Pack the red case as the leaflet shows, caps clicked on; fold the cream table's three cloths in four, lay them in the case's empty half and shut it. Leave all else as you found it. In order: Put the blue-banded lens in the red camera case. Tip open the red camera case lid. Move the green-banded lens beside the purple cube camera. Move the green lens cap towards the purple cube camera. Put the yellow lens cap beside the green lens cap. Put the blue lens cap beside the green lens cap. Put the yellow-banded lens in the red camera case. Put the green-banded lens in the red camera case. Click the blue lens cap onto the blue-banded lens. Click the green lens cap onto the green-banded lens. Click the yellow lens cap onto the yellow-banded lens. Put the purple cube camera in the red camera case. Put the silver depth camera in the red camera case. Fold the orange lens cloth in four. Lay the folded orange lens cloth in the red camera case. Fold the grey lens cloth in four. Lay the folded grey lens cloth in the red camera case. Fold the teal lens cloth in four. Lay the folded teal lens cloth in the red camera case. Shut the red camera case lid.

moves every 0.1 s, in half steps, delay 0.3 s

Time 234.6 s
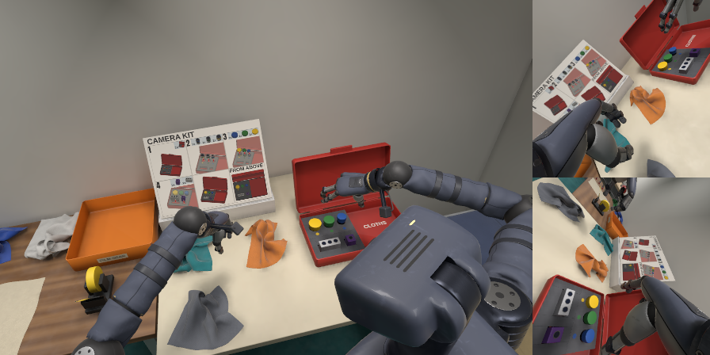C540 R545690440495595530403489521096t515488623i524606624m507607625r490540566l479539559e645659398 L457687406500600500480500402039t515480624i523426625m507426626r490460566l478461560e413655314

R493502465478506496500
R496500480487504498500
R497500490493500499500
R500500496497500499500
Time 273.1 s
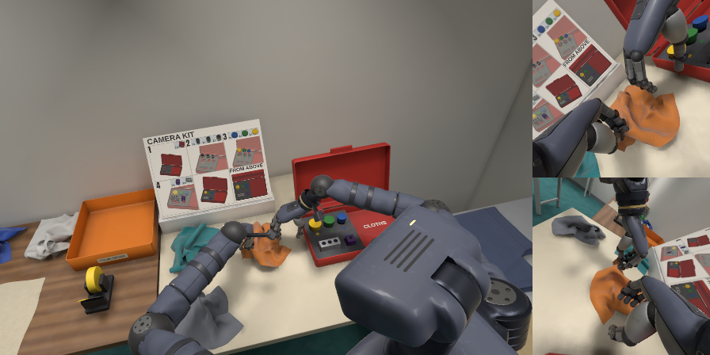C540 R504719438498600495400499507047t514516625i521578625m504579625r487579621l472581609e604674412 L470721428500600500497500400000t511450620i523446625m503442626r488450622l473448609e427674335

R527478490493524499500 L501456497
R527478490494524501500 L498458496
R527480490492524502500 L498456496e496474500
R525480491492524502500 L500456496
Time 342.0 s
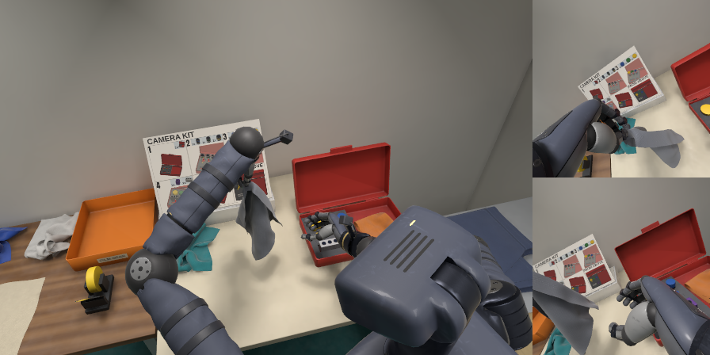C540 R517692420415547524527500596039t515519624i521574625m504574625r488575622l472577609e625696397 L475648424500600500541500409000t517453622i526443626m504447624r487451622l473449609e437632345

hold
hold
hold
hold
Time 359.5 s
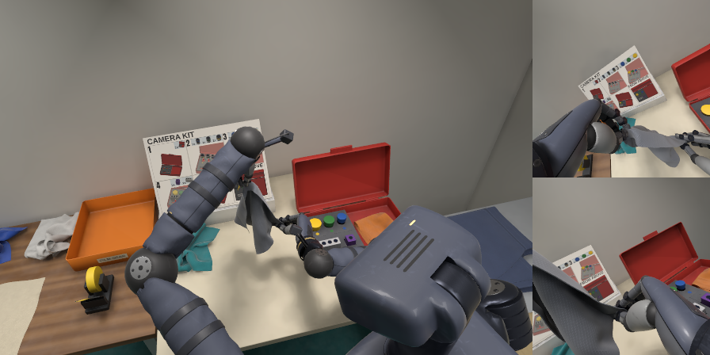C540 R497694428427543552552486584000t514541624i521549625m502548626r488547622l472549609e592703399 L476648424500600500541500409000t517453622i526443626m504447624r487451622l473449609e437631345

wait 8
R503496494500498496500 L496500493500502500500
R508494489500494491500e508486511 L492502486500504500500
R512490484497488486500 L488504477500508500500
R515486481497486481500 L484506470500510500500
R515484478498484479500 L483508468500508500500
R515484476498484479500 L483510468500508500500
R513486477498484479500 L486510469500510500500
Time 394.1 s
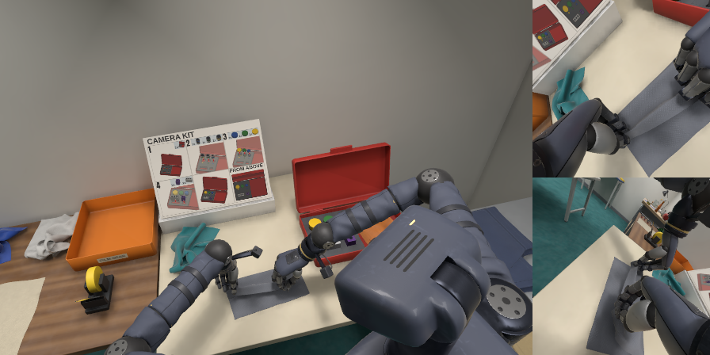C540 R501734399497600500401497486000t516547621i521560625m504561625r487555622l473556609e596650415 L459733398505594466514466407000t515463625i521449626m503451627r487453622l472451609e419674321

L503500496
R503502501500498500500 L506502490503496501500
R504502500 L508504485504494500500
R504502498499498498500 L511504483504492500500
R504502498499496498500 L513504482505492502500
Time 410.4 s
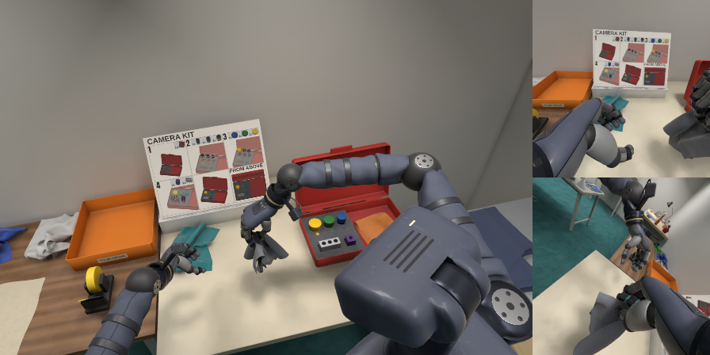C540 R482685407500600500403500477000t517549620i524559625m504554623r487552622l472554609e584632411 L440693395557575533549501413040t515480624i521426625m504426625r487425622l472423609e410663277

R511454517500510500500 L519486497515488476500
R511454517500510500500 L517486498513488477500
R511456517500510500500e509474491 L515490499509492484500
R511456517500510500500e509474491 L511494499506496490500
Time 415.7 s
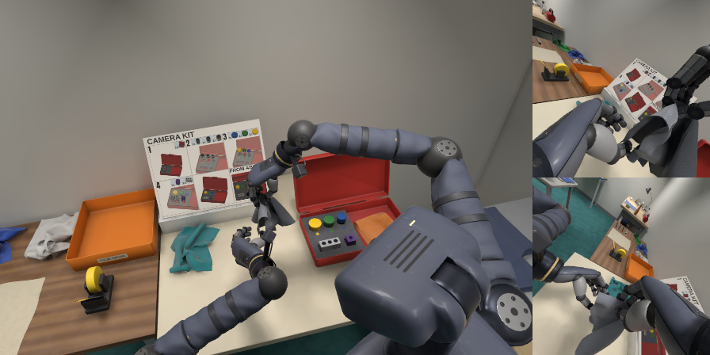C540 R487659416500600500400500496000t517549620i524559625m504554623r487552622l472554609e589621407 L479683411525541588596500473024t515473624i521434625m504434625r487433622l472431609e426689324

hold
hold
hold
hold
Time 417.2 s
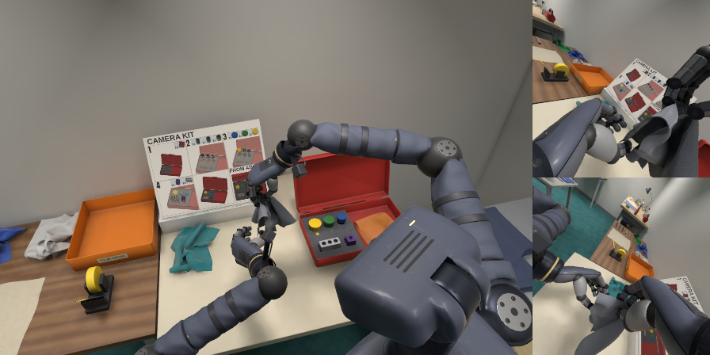C540 R487659417500600500400500496000t517549620i524559625m504554623r487552622l472554609e589621407 L479683411525541588596500473020t515471624i521436626m504435625r487436622l472433609e426689324

Lt500496500i500506500m500504500r500505500l500505500
Lt500496500i500506500m500504500r500506500l500505500
Lt500496500i500506500m500504500r500506500l500505500
Lt500496500i500506499m500504500r500506500l501505500
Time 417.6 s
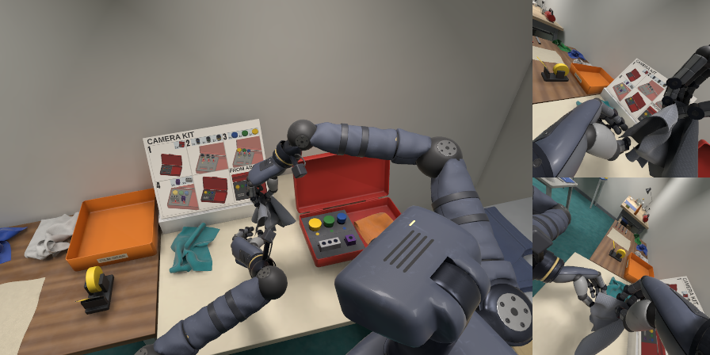C540 R487659417500600500400500496000t517549620i524559625m504554623r487552622l472554609e589621407 L479683411525541588596500473009t515466624i521443626m504441625r487443622l472441609e426689324

Lt500496500i500506498m500505500r500506500l501505500
Lt500495500m500505500r500505500l500505500
Lt500494500i500505499m500505500l500504500
Lt500493500m500505500l500503500
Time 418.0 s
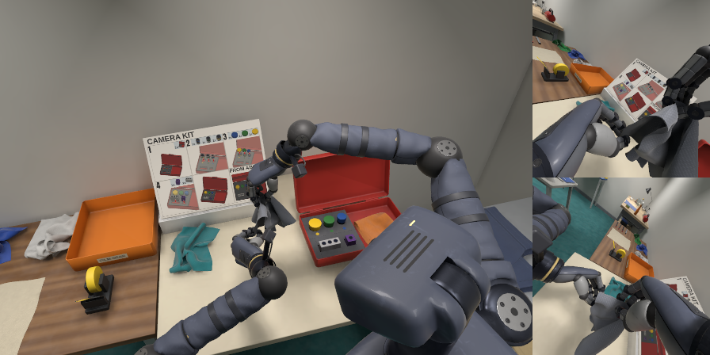C540 R487659417500600500400500496000t517549620i524559625m504554623r487552622l472554609e589621407 L479683411525541588596500473000t515463625i521449626m504446625r487450622l472447609e426689324

Lt501494498i500502499m500500499
Lt502479492i499510496m500504497
Lt504467485i498518493m501508496
Lt505462480i497521490m501510495
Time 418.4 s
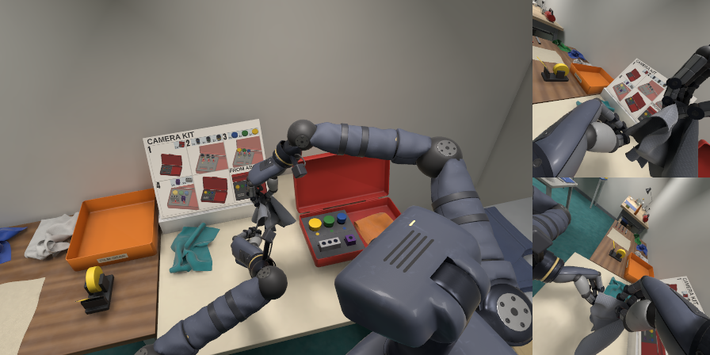C540 R487659417500600500400500496000t517549620i524559625m504554623r487552622l472554609e589621407 L479683411525541588596500473000t515461626i522448626m504450626r487453622l472451609e426689324

hold
Li499521490
hold
hold
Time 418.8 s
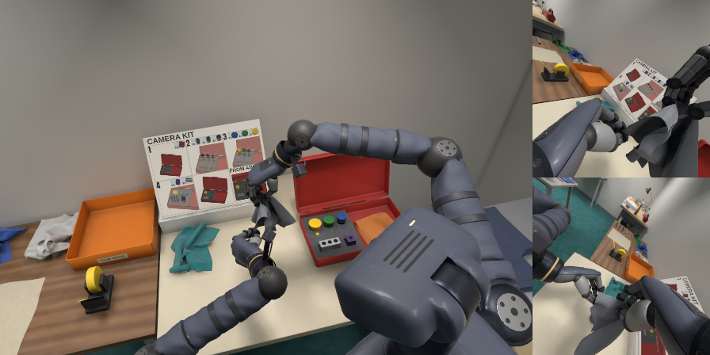C540 R487659417500600500400500496000t517549620i524559625m504554623r487552622l472554609e589621407 L479683411525541588596500473000t514456624i521450626m505451625r487453622l472451609e426689324

hold
hold
hold
hold
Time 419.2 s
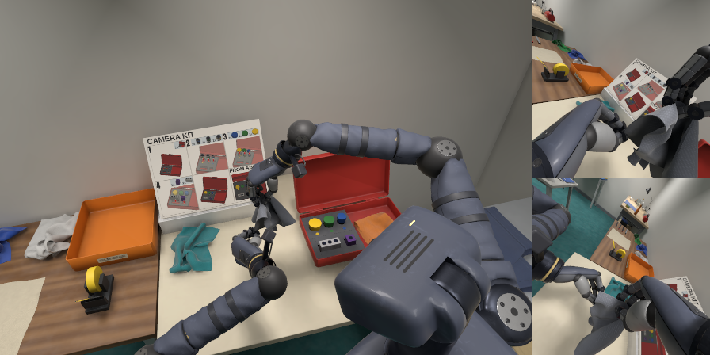C540 R487659417500600500400500496000t517549620i524559625m504554623r487552622l472554609e589621407 L479683411525541588596500473000t514456624i521450626m505451625r487453622l472451609e426689324

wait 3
Rt502520489i496481493r500501500l500501500
Rt500508496i496490496m500501500r500506500l500506500
Rt498487503i497502499m500510502r500508499l500511500
Rt498476504i498509500m500514502r500512500l501511500
Rt499473504i499510500m501515502l500508500
Rt499482502r500510501l500508500
Rt500494500i500503500m500503500r500506500
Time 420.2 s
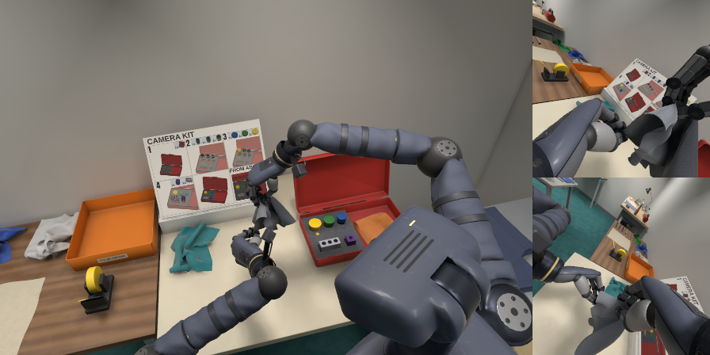C540 R487659417500600500400500496000t516545621i521560625m504559624r487558621l472562610e589621407 L479683411525541588596500473000t514456624i521450626m505451625r487453622l472451609e426689324

hold
R503500501t500501500i500499500
R507498501t500501500
R513494502
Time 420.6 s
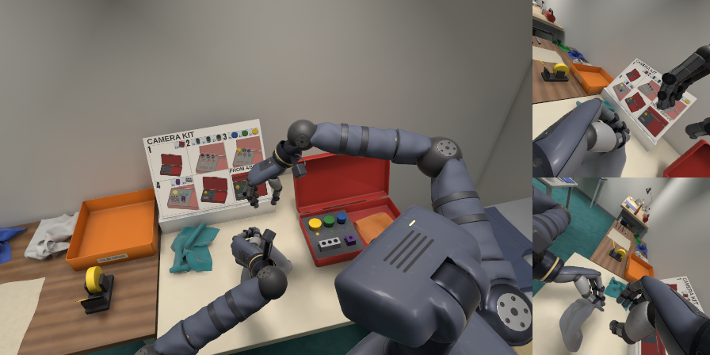C540 R487659417500600500400500496032t515523624i521570625m504570625r487569622l472571610e589621407 L479683411525541588596500473000t514456624i521449626m505451625r487453622l472451609e426689324

R518492504
R522492504 L499498498498500501500
R522492504 L493488499493504504500
R521494505498502501500t500497500i500503500m500502500r500503500l500503500 L487478500488510507500
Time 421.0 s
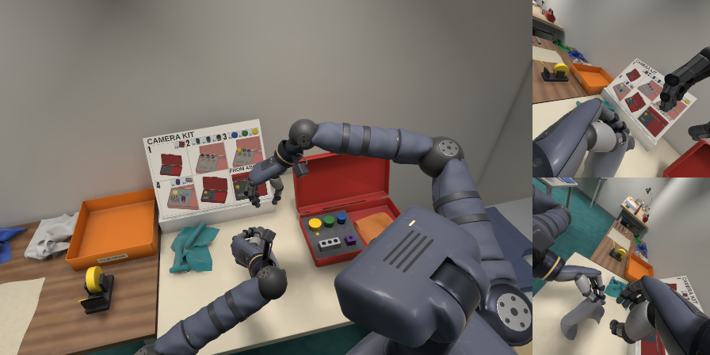C540 R489658417500600500400500496030t515524624i521569625m504570625r487570621l472572610e591621407 L479683411525541588596500473000t514456624i521449626m505451625r487453622l472451609e426689324

R523498506496510500500 L480470501480514509500
R529504507492518502500i500503500m500503500e534492495 L479466502476516511500
R532512508490524503500 L477462503476518511500
R533516507488530502500t500499500i500501500r500501500l500501500 L479462502476518511500
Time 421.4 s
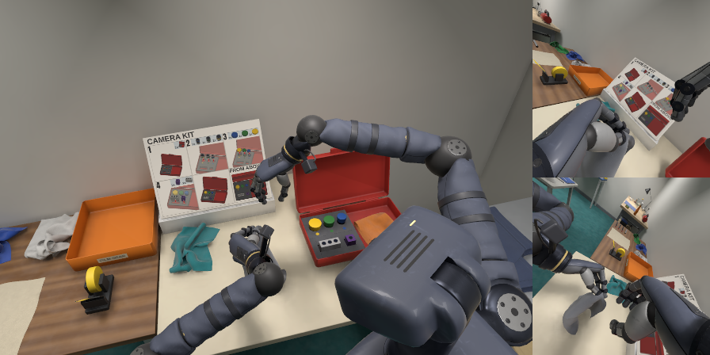C540 R494657418499600499400499497032t515523624i521570625m504571625r487571621l472573610e596621407 L477681411528548584595501468000t514456624i521449626m505451625r487453622l472451609e423684323

R533518507486532503500 L478462501474518511500t506467482
R532520508487530505500t500499500i500501500m500501500r500501500l500501500 L479462502474518511500
R532520510487530505500 L483464507476516511500e492450506
R532518510488532502500t500499500i500501500r500501500l500501500 L489464508477516512500
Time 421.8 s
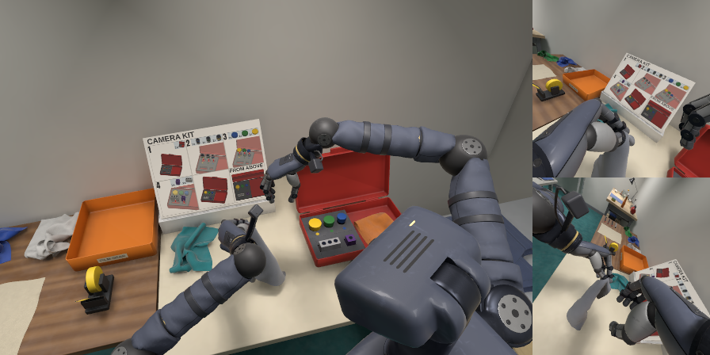C540 R501659419497600491401498517036t515521624i521573625m504573625r487573622l472575610e605620406 L472673411533564569590502456000t513455624i521449626m505449626r487453622l472451609e419674322

R533518507488532502500 L494464510479518516500
R531520506486530503500t500499500i500501500m500501500l500501500 L498466513483520518500
R528520505486530508500e535498488 L502468517485520519500
R523522506487530509500 L506468520485520519500
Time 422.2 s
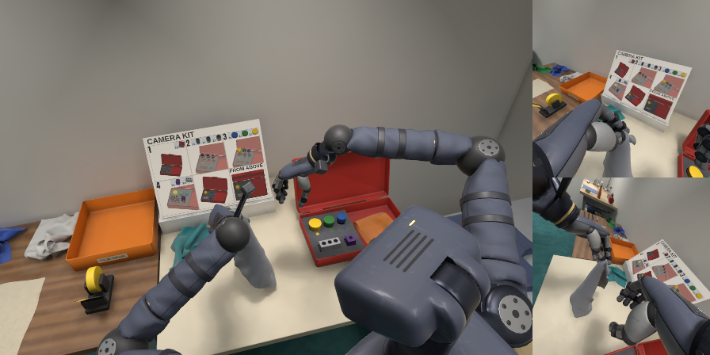C540 R507664421491598483408498540038t515520624i521574625m504574625r487574622l472576610e614620405 L469666412534578552583501445000t513454623i521448626m505449626r487453622l472451609e419664325

R520522503489530513500 L508468519484520520500
R516522500490528515500 L508470519484518520500
R515522499490528515500 L509470518484518520500
R512524498488528516500 L509468518484518517500
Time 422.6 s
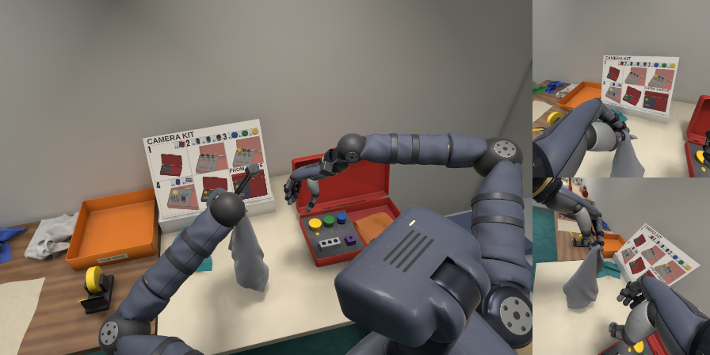C540 R513668422480595477420498560040t515520624i521574625m504575625r487574622l472576610e622621402 L469659414529588537573504432000t513453623i521448626m505448626r487453622l472451609e422656332

R512524498488528516500 L508468519484520517500
R515524499488528516500e523500488 L508470519484520520500
R515524499489528517500 L508470519484520520500
R512524498489528517500 L509470518485518519500
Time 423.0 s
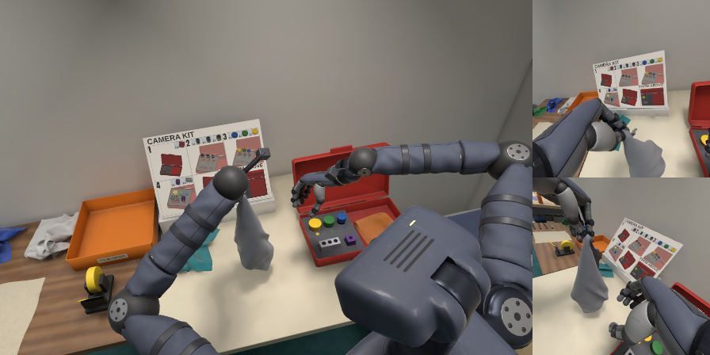C540 R515672422466591475432495574040t515520624i521574625m504575625r487574622l472576610e626622401 L471654418522595524564505423000t513453623i521448626m505447627r487453622l472451609e426650337

R512524498488528516500 L509468518485518519500
R512524498488530516500 L509472518486518517500
R512524498488530516500 L507480512489514513500
R512524496489528517500 L504488507493508508500
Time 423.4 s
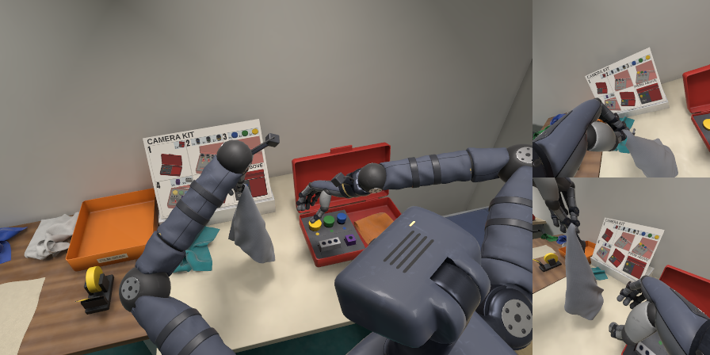C540 R517677422450583476450495586040t515520624i521574625m504575625r487574622l472576610e632623399 L472648421510599510551503414000t513453623i521448626m506447627r487453622l472451609e432641343

R510522497491528516500 L501492502498504505500
R507522496492528515500
R503520496495530516500 L497500499500500500500
R500518496499530519500e491538514 L498500501
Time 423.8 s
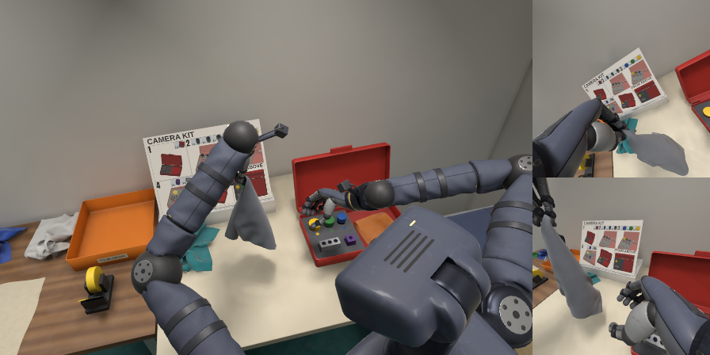C540 R519683421434573482472498596040t515520624i521574625m504575625r487574622l472576610e637634400 L473643424500600500541500409000t513453623i521448626m505447627r487453622l472451609e439635347

R497518495501530518500e484534517
R494516494501530518500e475532520
R494516494501530518500e468538521
R494516494502530517500e465550523
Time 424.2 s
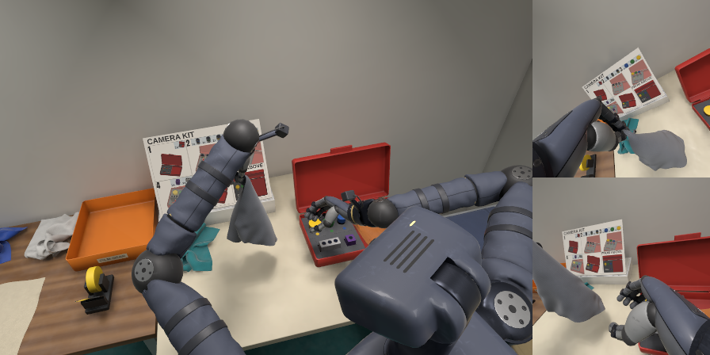C540 R520687421423564496494499600040t515520624i521574625m504575625r487575622l472576610e636642403 L473643424500600500541500409000t512453623i521448626m506447627r487453622l472451609e439635347

R494518494502530517500e460560524
R495516496500528516500e462558518 Le501500502
R497512495500520513500e470546512
R498508496500514509500e479534507
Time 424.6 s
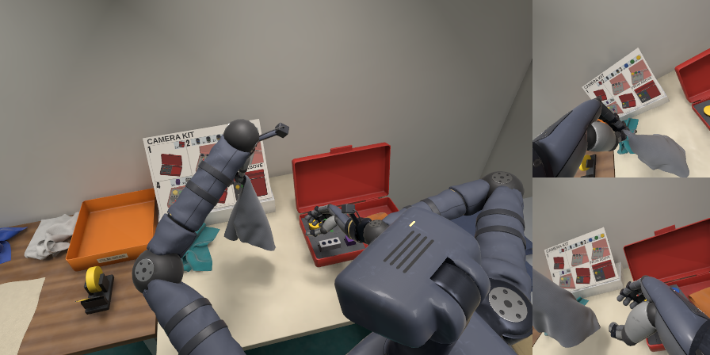C540 R518690421417554515517498599040t515520624i521574625m504575625r487575622l472576610e629653408 L473643424500600500541500409000t512453623i521448626m506447627r487453622l472451609e439635347

hold
hold
hold
hold
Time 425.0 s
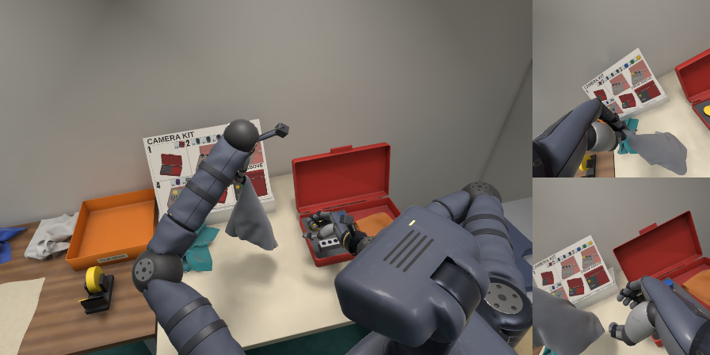C540 R518692420416547526530500595040t515520624i521574625m504575625r487575622l472576610e624659409 L473643424500600500541500409000t512453623i521448626m505447627r487453622l472451609e439635347

hold
hold
hold
hold
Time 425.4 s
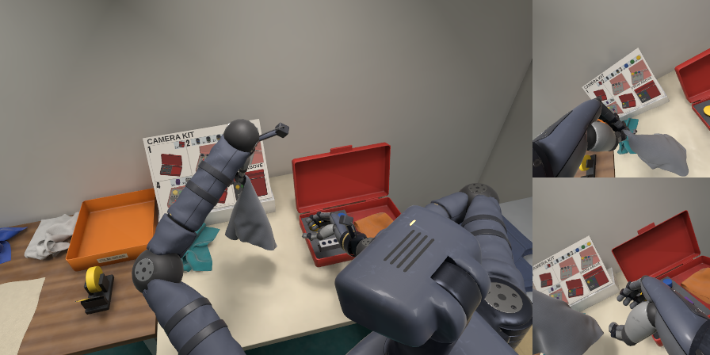C540 R518692420416547527531500595040t515520624i521574625m504575625r487575622l472576610e624660409 L473643424500600500541500409000t512453623i521448626m505447627r487453622l472451609e439635347

R500500500 Lm499514493
hold
hold
hold
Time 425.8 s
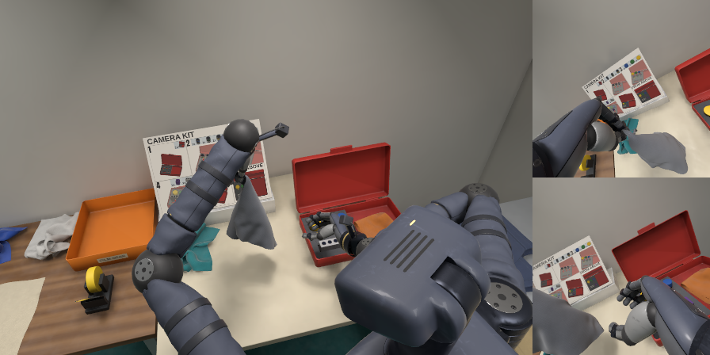C540 R518692420416547527530500595040t515520624i521574625m504575625r487575622l472576610e624660409 L473643424500600500541500409000t512453623i521448626m505447627r487453622l472451609e439635347

hold
hold
hold
hold
